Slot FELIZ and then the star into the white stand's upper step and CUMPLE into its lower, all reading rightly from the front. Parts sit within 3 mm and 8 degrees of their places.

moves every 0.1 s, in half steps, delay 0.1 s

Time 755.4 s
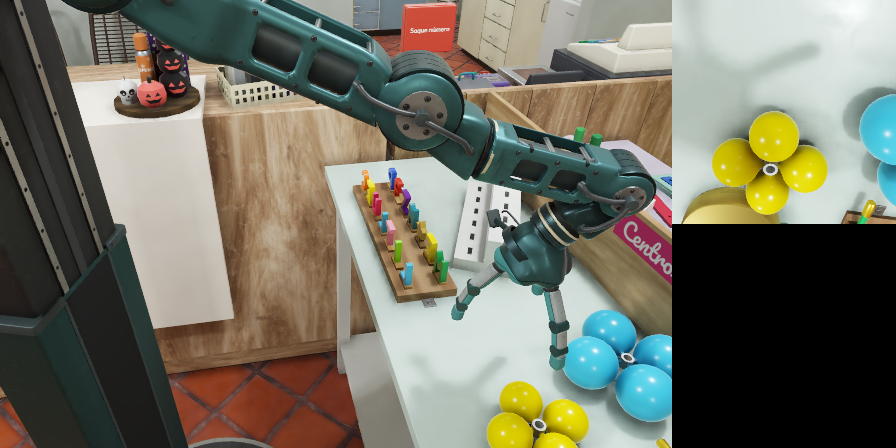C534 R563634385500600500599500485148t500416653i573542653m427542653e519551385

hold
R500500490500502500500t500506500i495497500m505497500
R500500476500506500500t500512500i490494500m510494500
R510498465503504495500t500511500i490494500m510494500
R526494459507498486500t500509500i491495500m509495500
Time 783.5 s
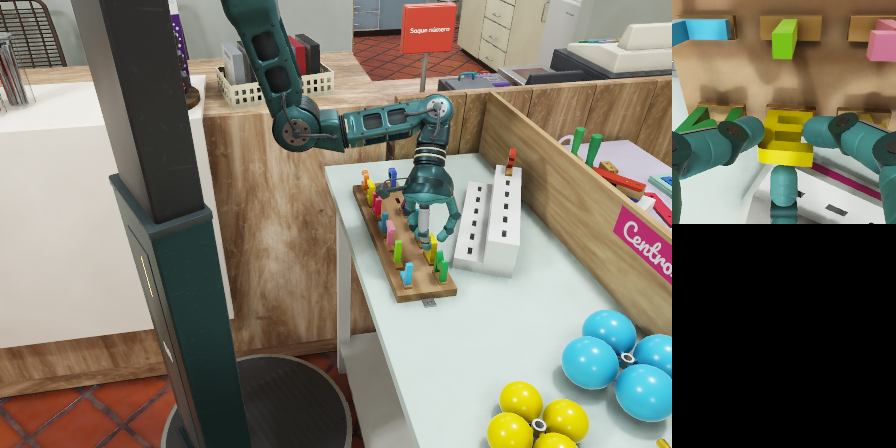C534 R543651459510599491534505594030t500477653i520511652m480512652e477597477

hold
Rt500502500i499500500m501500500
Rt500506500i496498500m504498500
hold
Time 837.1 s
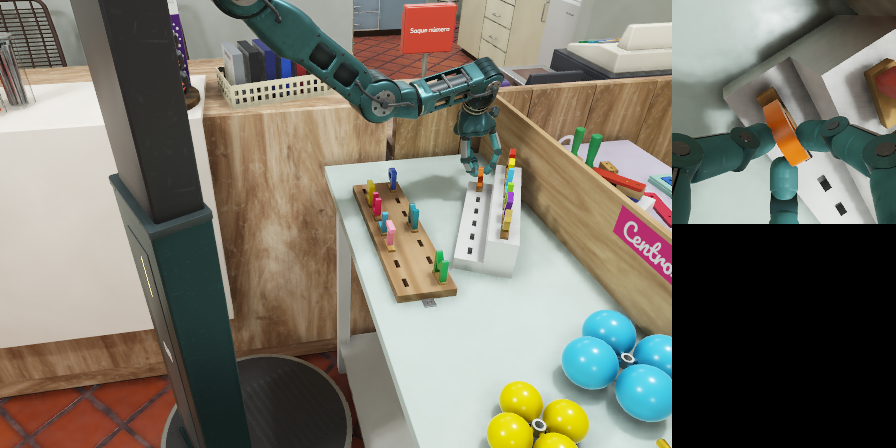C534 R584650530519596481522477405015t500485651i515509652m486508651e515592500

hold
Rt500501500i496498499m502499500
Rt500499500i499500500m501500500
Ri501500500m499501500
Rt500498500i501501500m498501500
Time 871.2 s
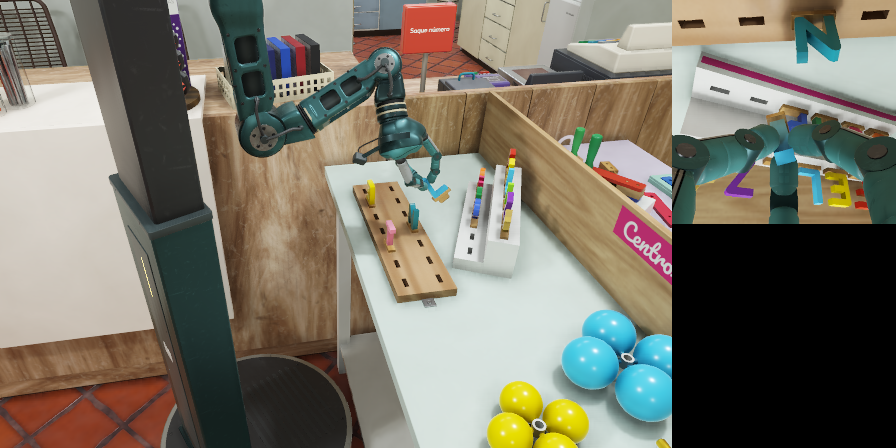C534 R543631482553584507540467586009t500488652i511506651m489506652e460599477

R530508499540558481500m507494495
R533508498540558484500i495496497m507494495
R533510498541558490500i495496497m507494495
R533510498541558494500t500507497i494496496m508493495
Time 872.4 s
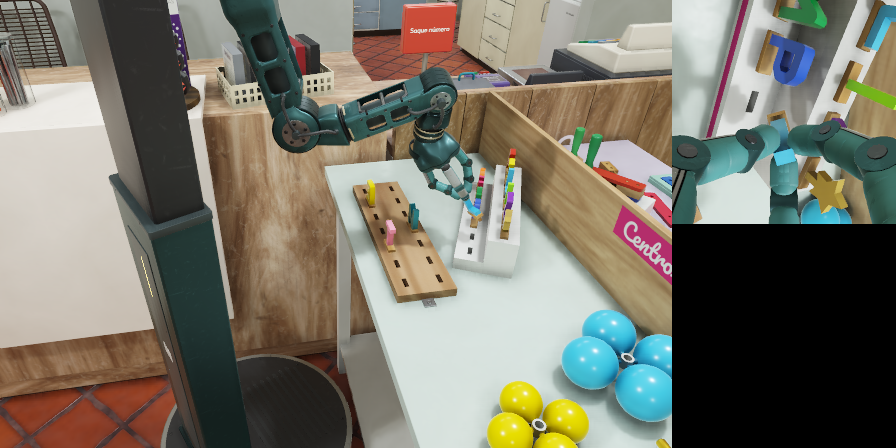C534 R564638481553585495571453448008t500488652i510506651m489506652e482596476

R530514499530558533500i492494496m510491494
R530514499527556535500i492494496m510491494
R527516499522550535500m510491493
R518518498514536529500i492494495m510491493
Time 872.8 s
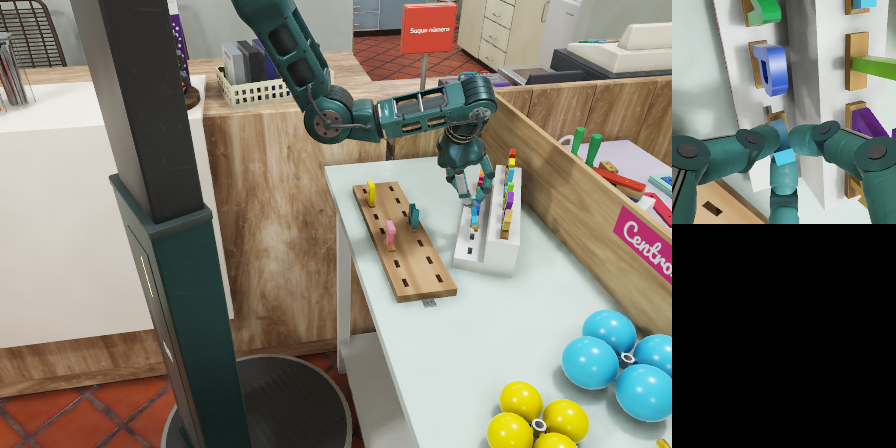C534 R570642481527596496551483416008t500488652i510506652m489506652e497589473

R510516500508520520500t500507496i494496496m509492494
R503510499t500507497i496497497m507492495
Rt500506497i497497498m507493495
R497500501500500500500i496497498m507493495
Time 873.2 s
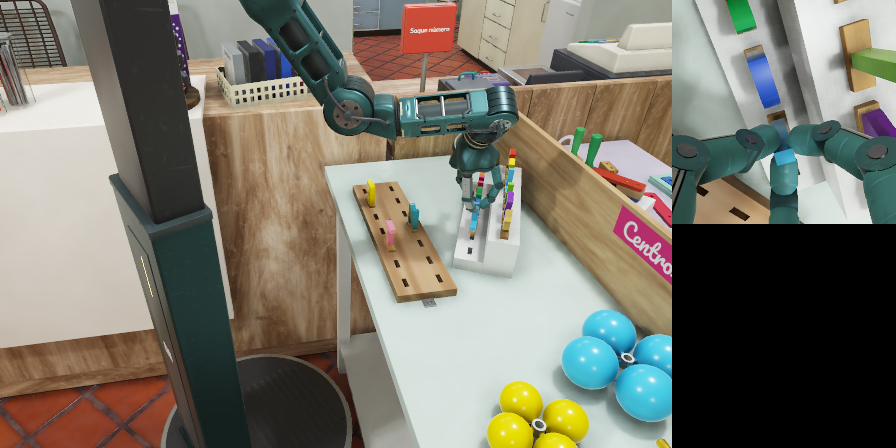C534 R571645481518598498544490411008t500488652i511506651m489506652e502586472

Ri496497498m507493495
Ri496497498m507493496
R501500498i496497498m507493496
R501502496504494498500i496497498m507493496
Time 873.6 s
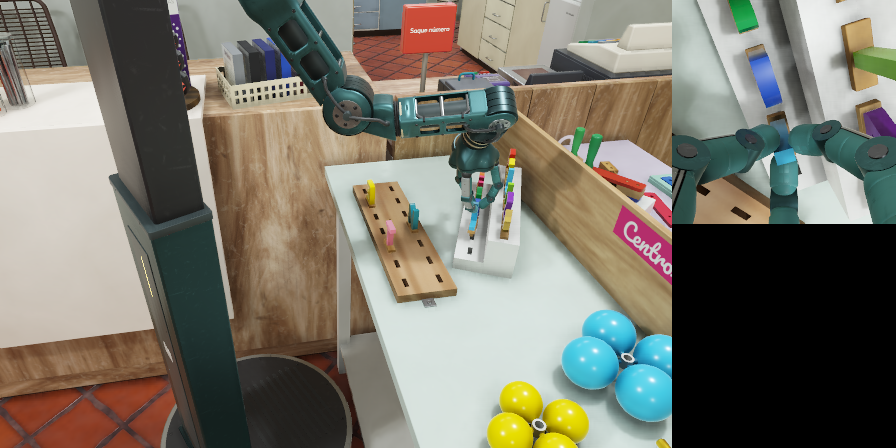C534 R571644481518598498544490411009t500488652i511506651m489506652e502586472

R501504496507490497500i496497498m507492495
R499506497506492499500i496497498m507492495
R500506500i496497498m507492495
R500508500i496497498m507492495
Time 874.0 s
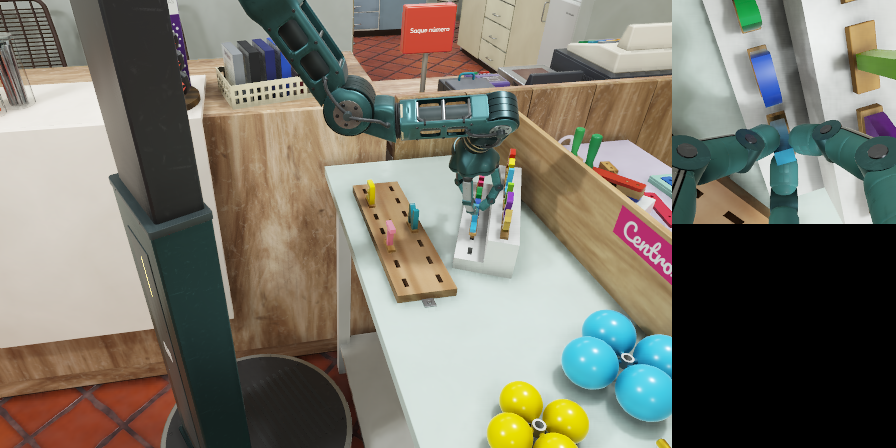C534 R571646481519598502548493413009t500488652i511506652m489506652e503586471

R500508500i496497498m507492495
R500510500i496497498m507492495
R500512500i496497498m507492495
R500514500i496497498m507492495
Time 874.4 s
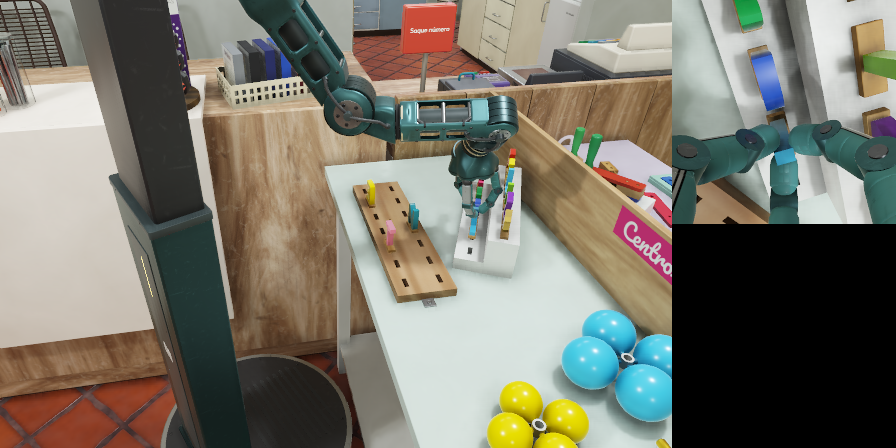C534 R571648481519598502548493413009t500488652i511506652m489506652e503586471

R500512500i496497498m507492495
R500508500i496497498m507492495
R500502500i496497498m507492495
Rt500507496i496497498m506492495
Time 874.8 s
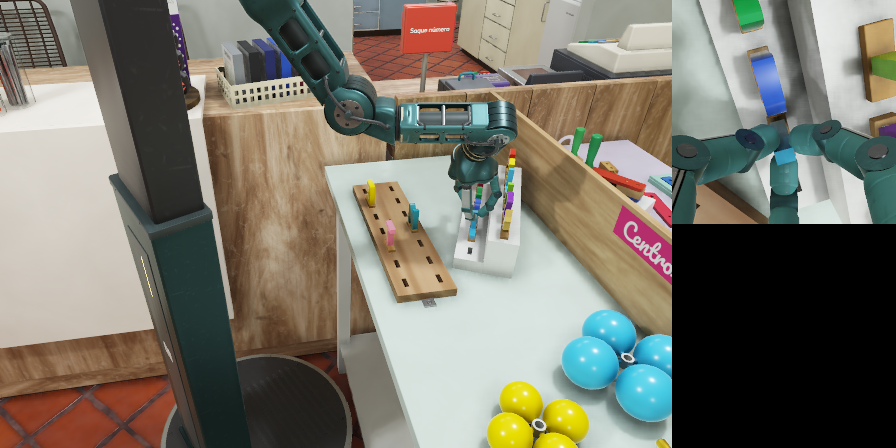C534 R571649481519598502548493413009t500488652i511506652m489506652e503585471

Ri496497498m506492495
Rt500505498i497498499m505494497
R498500499t500502499i499499499m502498499
R497500501t500499500i501500500m499500500
R497498501t500499500i501501500m499501500
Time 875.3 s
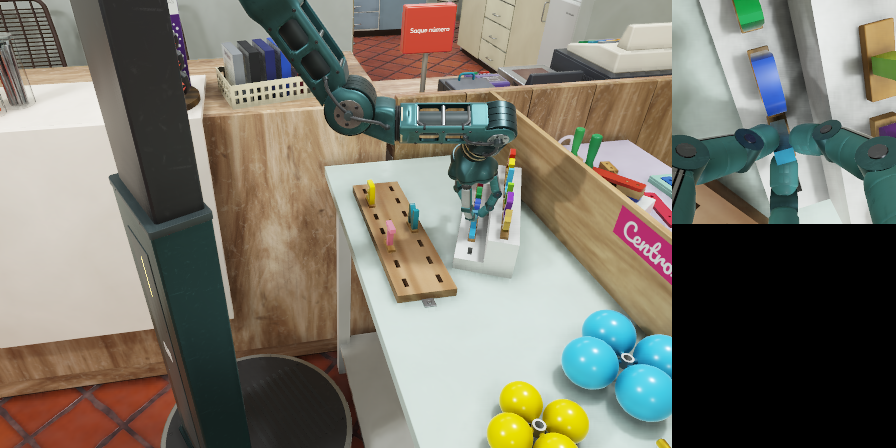C534 R571649481519598502548493413010t500487652i511507652m489506652e503586471

R497494501t500498500i502501500m498501500
R497484501499500497500t500498500i502501500m498501500
R496468502499500494500t500494500i505503500m495503500
R483446510499500487500t500493500i506504500m494504500
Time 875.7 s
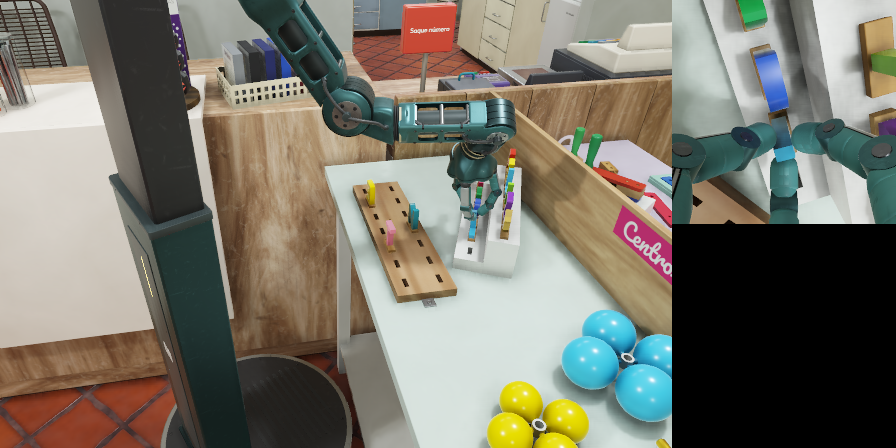C534 R570648481519598502548492413014t500485652i513508652m487508652e502586471

R469430520499498477500t500494500
R451434529498496472500i504502501m496502501
R437444539496494471500
R424458547497492476500
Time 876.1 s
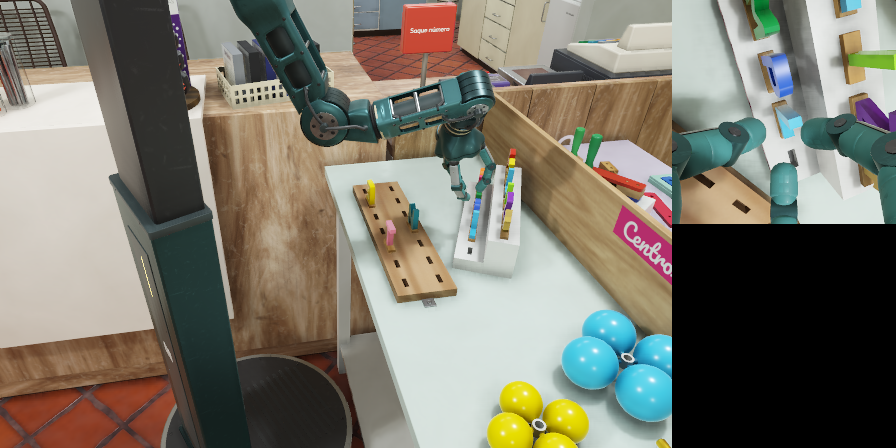C534 R563633485536593501548483414028t500478652i519511652m481511652e484595475

R416470551500492483500
R414484554501492491500
R414494554501490498500
R414504554503490507500
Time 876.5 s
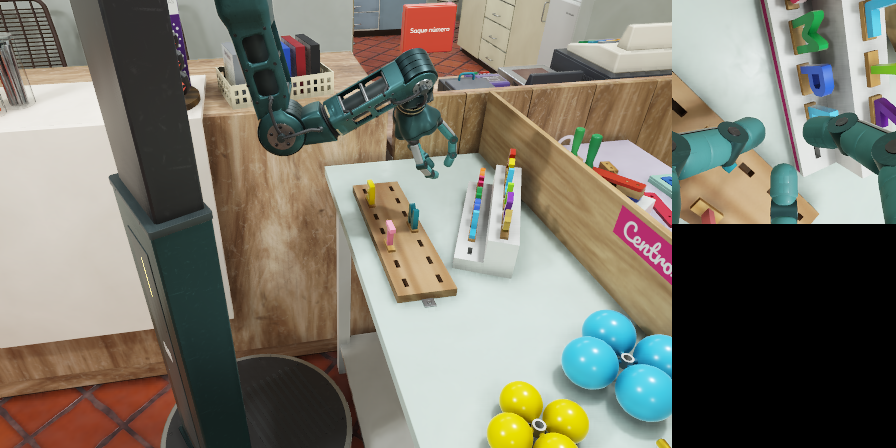C534 R545628496546589503550477417029t500477652i520511653m480511653e465599477

R416514554504490512500
R419528553501490520500
R424538550499490526500
R436548543498492530500
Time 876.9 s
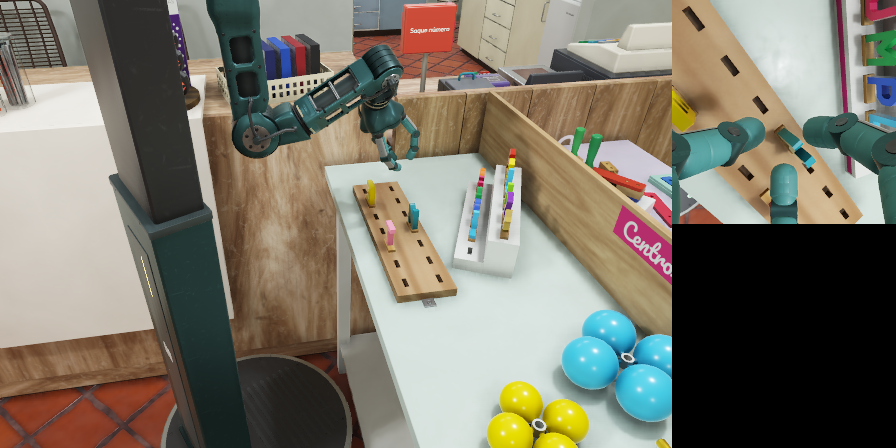C534 R527632508536593507558483421029t500477652i520511653m480511653e456599476

R449558535494494533500
R466564525493496531500
R480566515493498527500
R492552509496498517500
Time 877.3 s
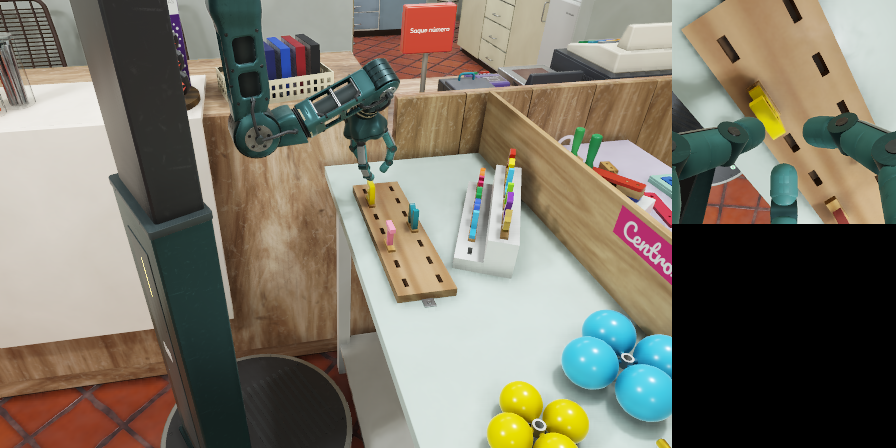C534 R517643514516599504564492423029t500477652i520511653m480511653e458599477

R498534503
R500518500499500502500
hold
hold
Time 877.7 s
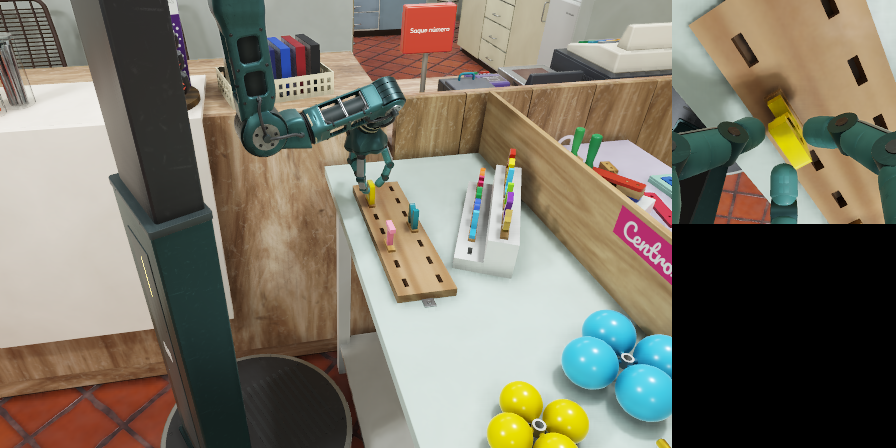C534 R515651515509600501565495424029t500477652i520511653m480511653e460599478

hold
Rt500504501i496497500m505497500
hold
Rt500504501i495497500m505497500
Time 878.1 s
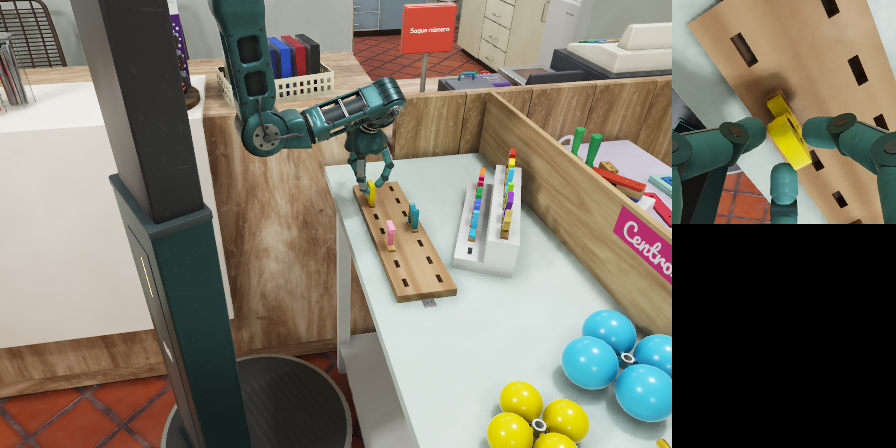C534 R515651515509600501565495424025t500479653i518510653m482510653e460599478

Rt500502499i498499499m503498499
Rt500505498i494496497m506496497
Rt500505497m507496496
R500498500t500505498i494496497
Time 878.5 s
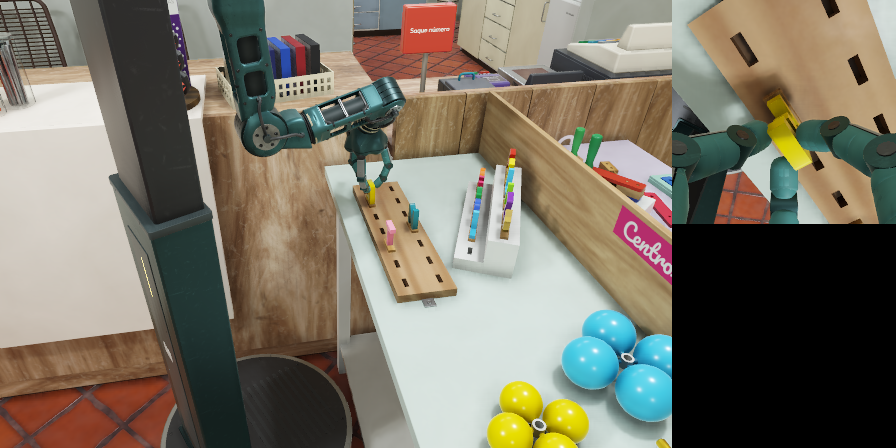C534 R515651515509600501565495424016t500484652i515509652m487507651e460599478

R500492500
R500482500
R500472500501500498500
R505462493505492486500
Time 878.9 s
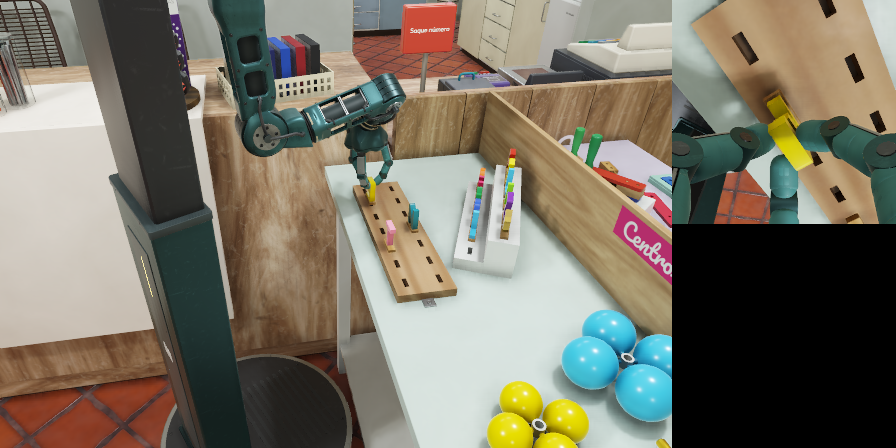C534 R515648515509600502565495424014t500485651i515509652m488507651e460599478

R511456484508478464500
R518460474507466449500
R524470466499456446500
R532480461489450449500
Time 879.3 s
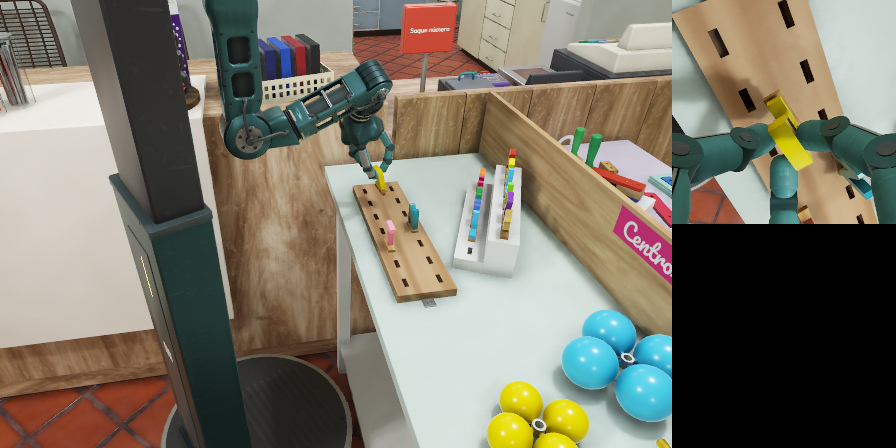C534 R520639510539591511576475440014t500485651i515509652m488507651e450599474

R539488459480446452500
R544492458469444457500
R545494456463444462500
R546496454459444471500
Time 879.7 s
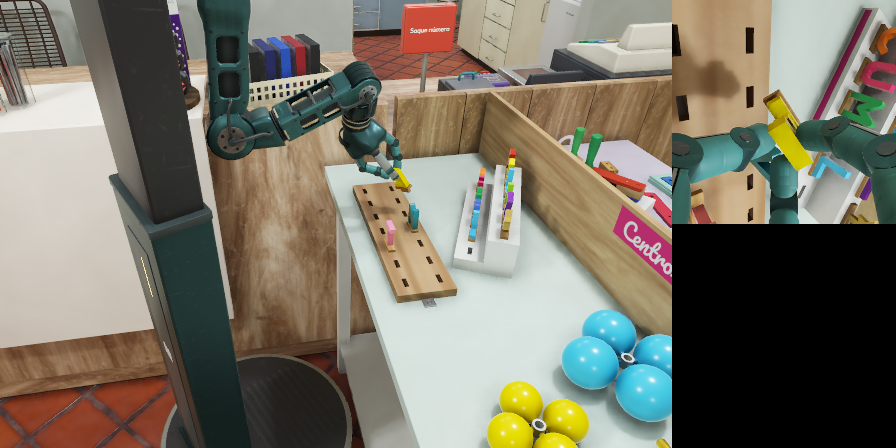C534 R530637501561578516579441481014t500485651i515509652m488507651e446599474

R548498453452444481500
R550500452449444489500
R552502453449446493500
R552502453450446502500
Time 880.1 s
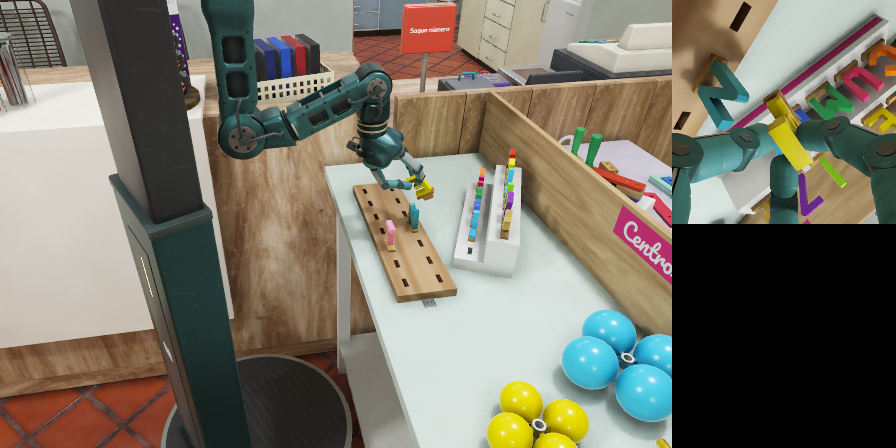C534 R539637492563576515571435529014t500485651i515509652m488507651e452599475

R551502455450444509500
R550504457453444519500
R549506458456444528500
R547504460462446534500
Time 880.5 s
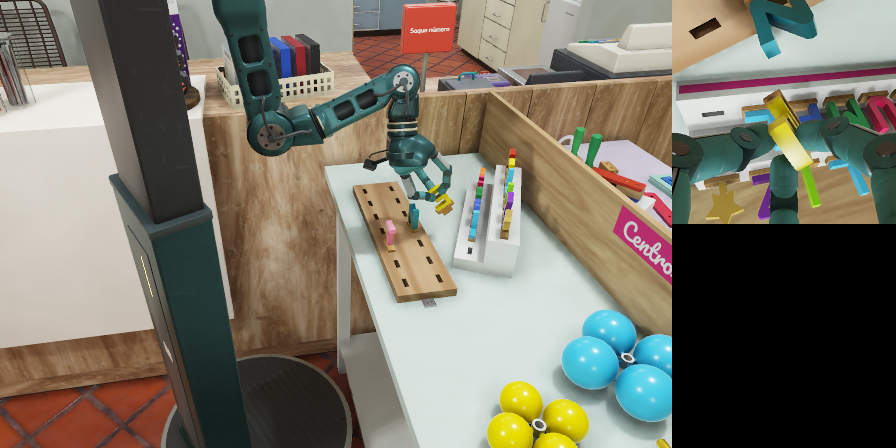C534 R551638481547588510550464579014t500485651i515509652m488507651e470598478

R545504463468446539500
R542506464473444542500
R543508462478442543500
R543510462484440537500
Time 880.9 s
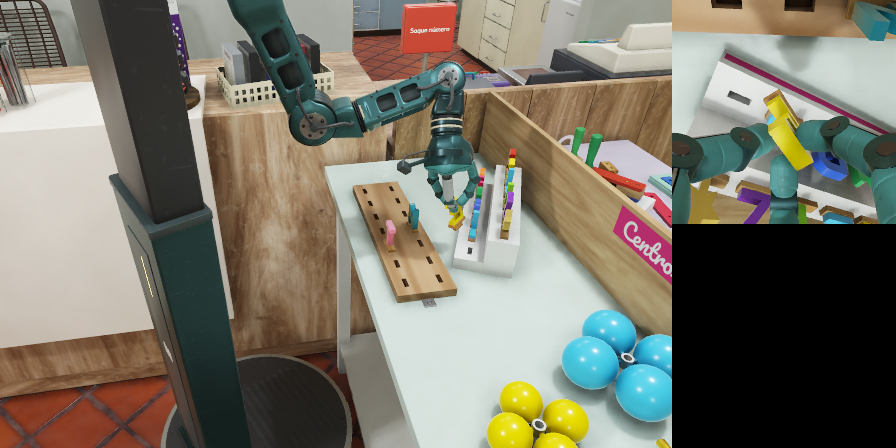C534 R559640472515599504519493598014t500485651i515509652m488507651e489593480

R543512459491438528500
R537516465495446518500
R524520475497462508500
R512516489499480502500
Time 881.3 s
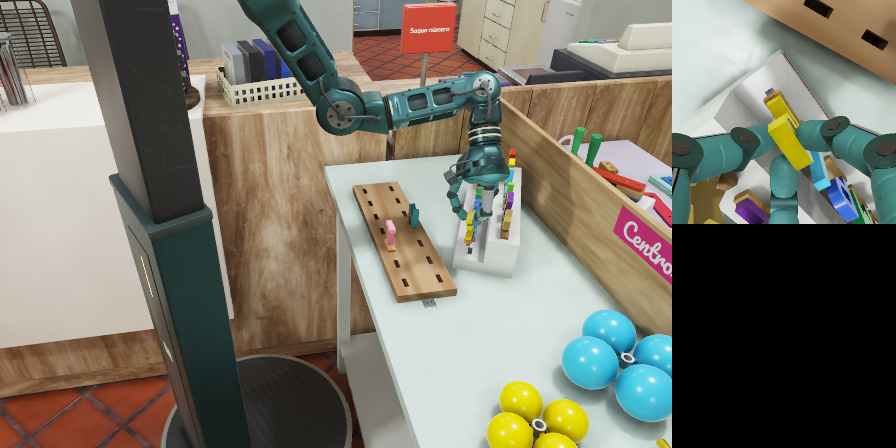C534 R567642465499600501484498599014t500485651i515509652m488507651e498589479

R502508497500492500500
hold
hold
hold
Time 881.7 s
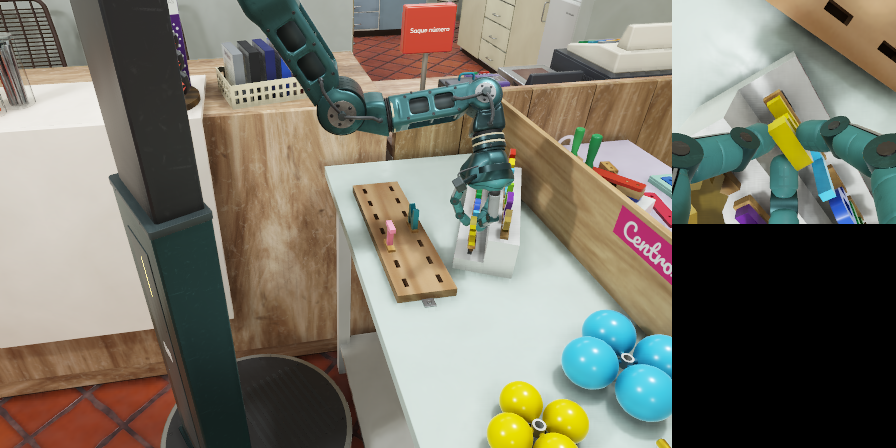C534 R567644464498600501478498597014t500485651i515509652m488507651e499588478

R500502500501502503500
R500506500499504504500
R502506501501504503500
R502506501
R500506500
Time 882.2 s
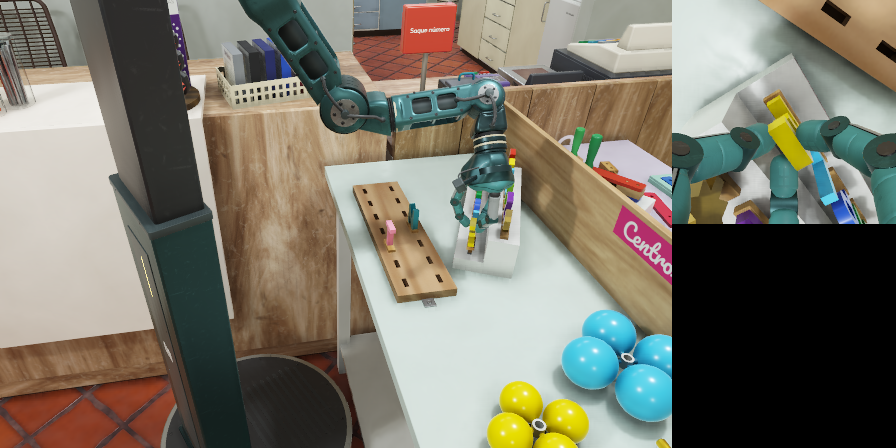C534 R567645464496600501480498598014t500485651i515509652m488507651e500587478

R498508499
R498512499
R500514500
R500514500
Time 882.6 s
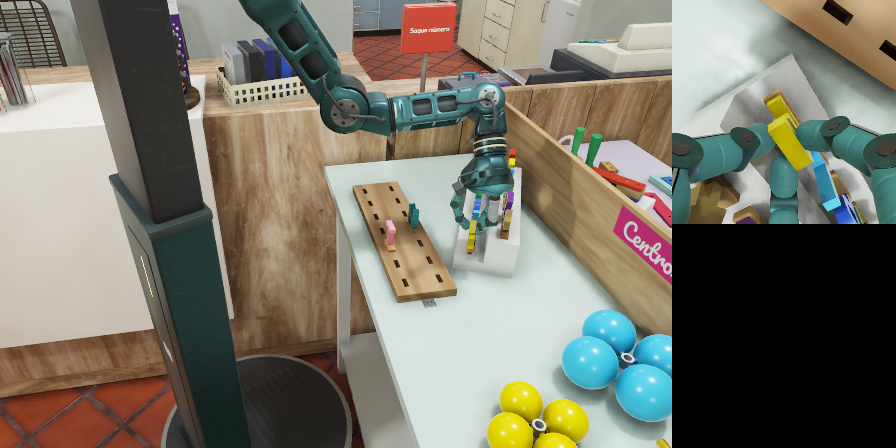C534 R567647464496600502480497598014t500485651i515509652m488507651e500587478

R500512500
hold
R500502500
hold
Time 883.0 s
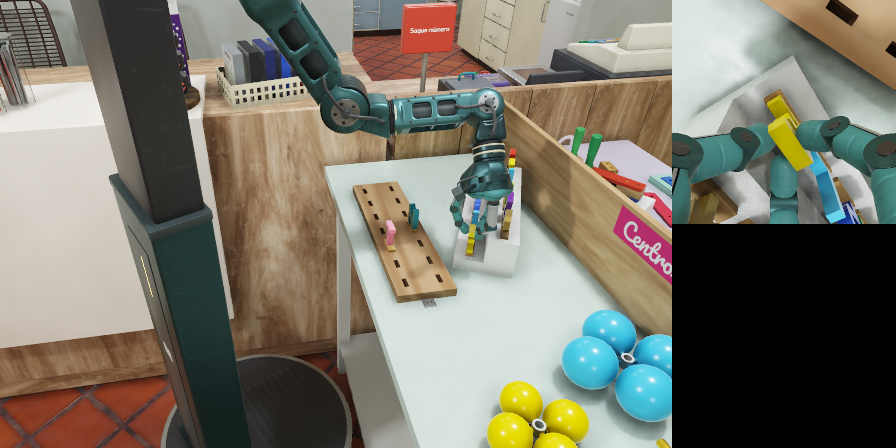C534 R567649464496600502480498598014t500485651i515509652m488507651e500587478

hold
Rt500501500i495497498m502499499
R497500501t500497500i499499499m498501500
Rt500493501i503502500m493504501
R497496501t500492501i505503500m492505501
R498482499t500493501m492504502
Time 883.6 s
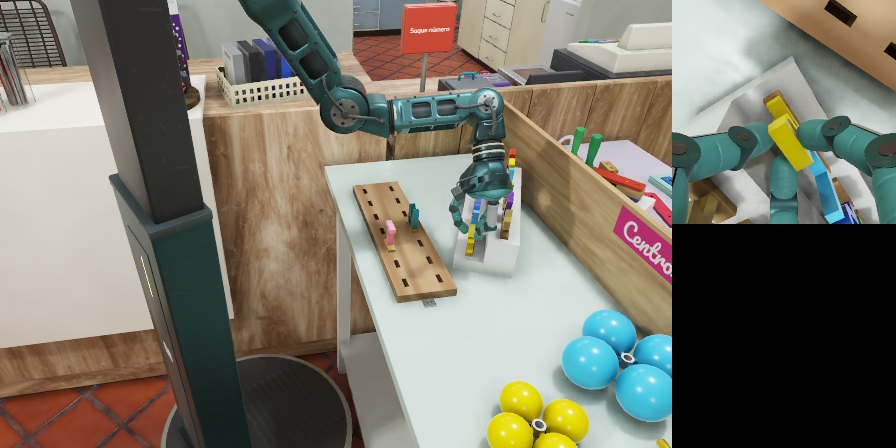C534 R567649464496600502480497598018t500482651i516509652m486508651e500588478

R498466499t500497500m496502501
R494452501
R488444504
R474444509
